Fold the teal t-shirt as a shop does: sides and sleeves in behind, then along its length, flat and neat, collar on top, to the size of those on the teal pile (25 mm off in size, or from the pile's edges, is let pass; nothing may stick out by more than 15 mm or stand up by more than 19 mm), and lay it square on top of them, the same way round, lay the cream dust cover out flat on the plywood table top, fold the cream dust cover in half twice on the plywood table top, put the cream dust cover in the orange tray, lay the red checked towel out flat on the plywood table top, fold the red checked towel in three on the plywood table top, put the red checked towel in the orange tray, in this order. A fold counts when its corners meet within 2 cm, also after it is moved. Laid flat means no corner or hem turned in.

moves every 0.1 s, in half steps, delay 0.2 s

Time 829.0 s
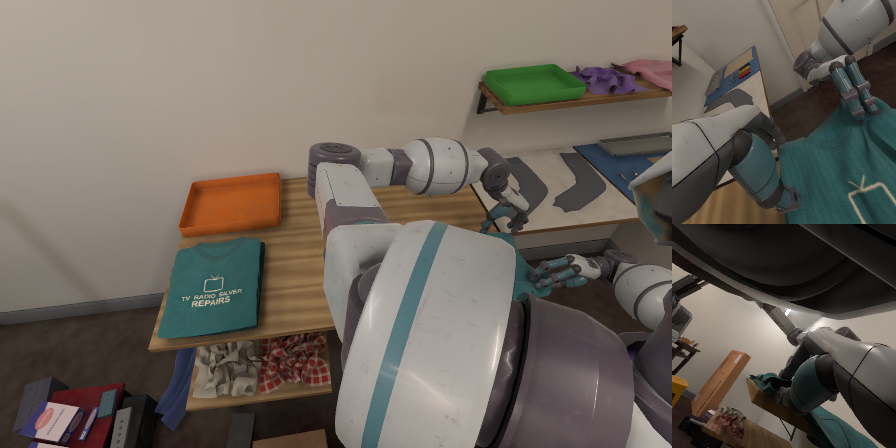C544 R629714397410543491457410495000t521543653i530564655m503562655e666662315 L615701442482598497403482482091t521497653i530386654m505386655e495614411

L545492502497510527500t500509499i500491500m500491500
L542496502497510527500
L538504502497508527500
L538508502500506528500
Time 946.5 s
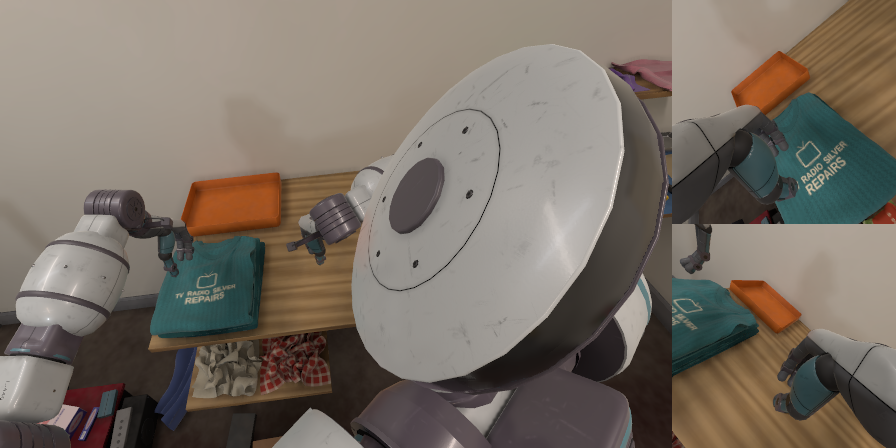C544 R473677403500600500463500593022t521536653i530579655m506579655e580632442 L382675399499596474497474404050t521477653i530407655m506407654e376633276

B494505495
B494505495
B494506494
B493506493
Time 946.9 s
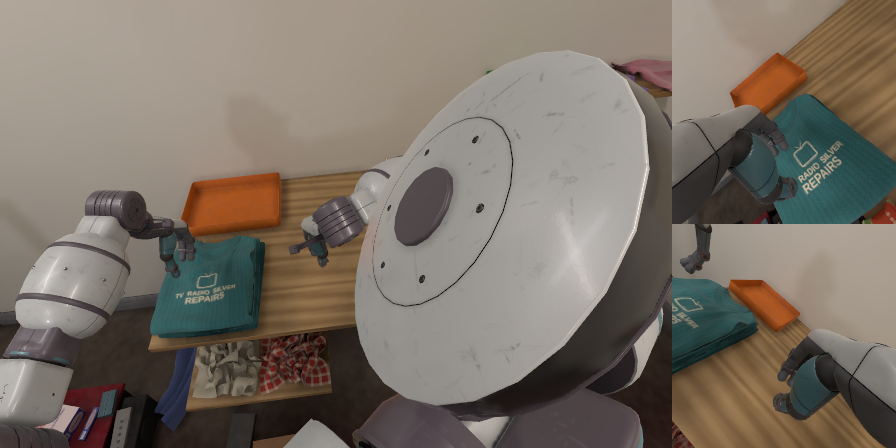C544 R475677401500600500465500594022t521536653i530579655m506579655e582632438 L384675398499597474496474404050t521477653i530407655m506407654e377633275

B492507493
B492507493
B492507492
B492507491
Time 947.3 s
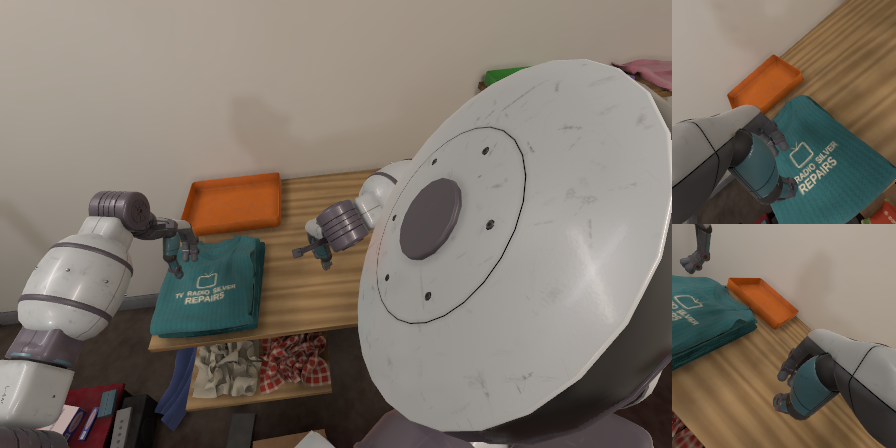C544 R478677398500600500466500594022t521536653i530579655m506579655e585632434 L386674397498597474494474404050t521477653i530407655m506407654e377633274

B492507491
B492508492
B491508492
B491508492
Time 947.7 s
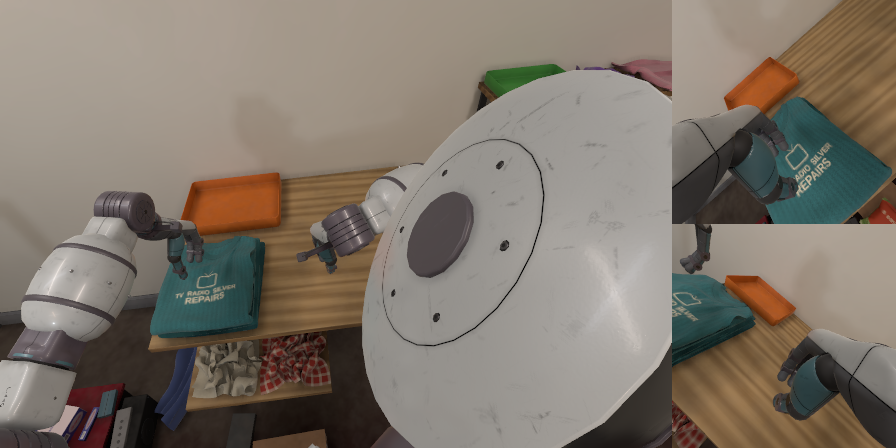C544 R481677395500600500469500595022t521536653i530579655m506579655e589632428 L390674396498597474492474404050t521477653i530407655m506407654e377633274

B491507492
B492507492
B492507492
B493507493
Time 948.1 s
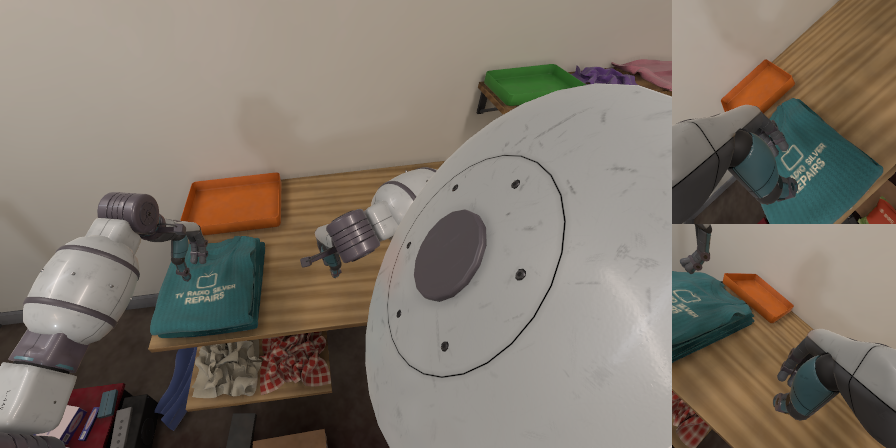C544 R484677392500600500471500596022t521536653i530579655m506579655e593632422 L393674395497597474490474404050t521477653i530407655m506407654e377633273

B493506493
B494505494
B494505494
B495505495
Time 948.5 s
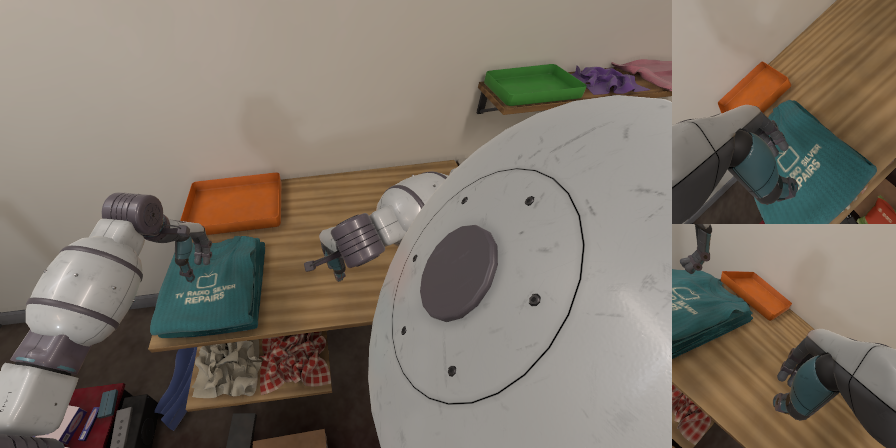C544 R486677389500600500473500596022t521536653i530579655m506579655e596632417 L395674394497597474488474404050t521477653i530407655m506407654e378633273

B496504496
B496503497
B497502497
B498502497
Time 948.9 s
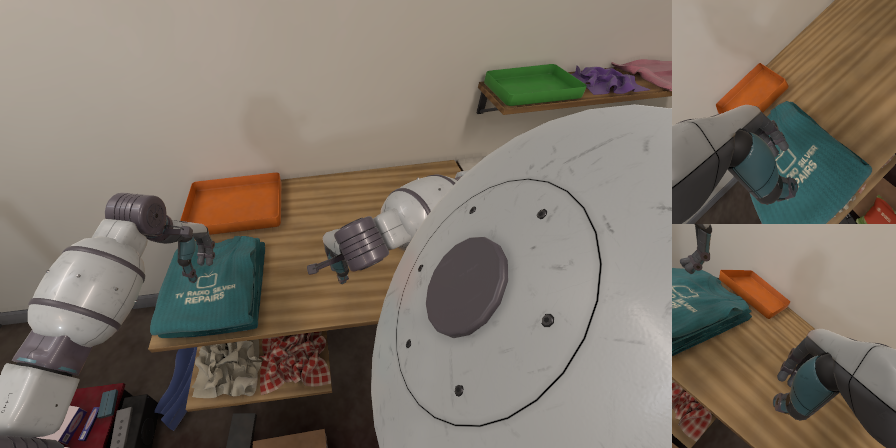C544 R488677387500600500474500597022t521536653i530579655m506579655e598632414 L397674393496597474487474404050t521477653i530407655m506407654e378633272

hold
hold
hold
B499500500
